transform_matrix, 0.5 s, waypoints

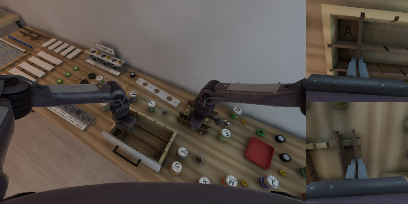R 467 -220 37, 0 0 -100, -87 50 0, 5. L 457 137 40, 0 0 -100, -50 -87 0, 5. Base. Head 0 55. Camera 129 -1 748, 57 0 -82, 0 -100 0
right matrix: -0.499 -0.867 -0.001 0.467 -0.867 0.499 -0.002 -0.220 0.002 0.000 -1.000 0.037; gripper: 0.005
left matrix: 0.868 -0.496 0.001 0.457 -0.496 -0.868 0.001 0.137 0.001 -0.002 -1.000 0.040; gripper: 0.005
base: 0.000 0.000 0.000
head: -0.003 0.958

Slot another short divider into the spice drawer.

right matrix: -0.499 -0.866 0.001 0.467 -0.866 0.499 -0.001 -0.220 0.000 -0.002 -1.000 0.037; gripper: 0.000
left matrix: 0.868 -0.496 0.000 0.457 -0.496 -0.868 0.001 0.138 -0.001 -0.001 -1.000 0.040; gripper: 0.018
head: -0.004 0.956
